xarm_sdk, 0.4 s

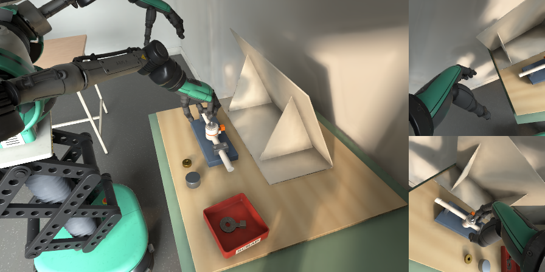R 487 -293 124, 0 0 -100, 99 -17 0, 36, tips 15 22 124, 23 72 125, 6 72 126, -10 40 65, -21 39 59. L 496 -40 261, 0 0 -100, -100 0 0, 96, tips 15 12 123, 21 -106 124, 4 -106 125, -13 -107 122, -28 -104 102. Camera 269 -786 533, 31 67 -67, 89 -46 -5
right.set_servo_cartesian([486.7, -293.4, 124.1, 180.0, -0.1, 80.5])
right.set_gripper_position(316)
right.move_thumb(14.6, 21.5, 124.5)
right.move_index(23.3, 72.1, 125.4)
right.move_middle(6.0, 72.3, 125.6)
right.move_ring(-9.6, 40.1, 65.5)
right.move_little(-21.2, 38.7, 58.8)
left.set_servo_cartesian([495.9, -40.3, 260.9, 179.9, 0.0, -89.9])
left.set_gripper_position(850)
left.move_thumb(15.1, 12.0, 123.1)
left.move_index(21.1, -105.7, 124.2)
left.move_middle(4.0, -106.2, 125.3)
left.move_ring(-12.5, -106.9, 121.6)
left.move_little(-28.1, -104.4, 102.2)

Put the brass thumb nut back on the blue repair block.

right.set_servo_cartesian([449.0, -318.8, 110.8, 180.3, 0.0, 80.6])
right.set_gripper_position(314)
right.move_thumb(14.7, 21.5, 124.5)
right.move_index(23.3, 71.2, 125.3)
right.move_ring(-9.9, 40.5, 65.5)
right.move_little(-20.6, 39.0, 59.5)
left.set_servo_cartesian([495.5, -41.0, 261.1, 179.9, 0.1, -89.9])
